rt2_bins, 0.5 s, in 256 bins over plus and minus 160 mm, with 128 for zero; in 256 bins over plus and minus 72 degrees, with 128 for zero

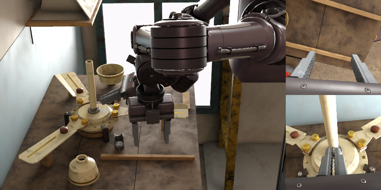R 506 -94 105, 90 0 -44, 0 -100 0, 4. L 347 169 143, 0 -1 -100, -98 -18 0, 67. Base. Camera 290 1168 861, 6 -86 -50, -100 -6 -3

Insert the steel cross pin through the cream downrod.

0 137 128 128 128 128 128 255 128 128 128 128 128 128 99 128 128 128
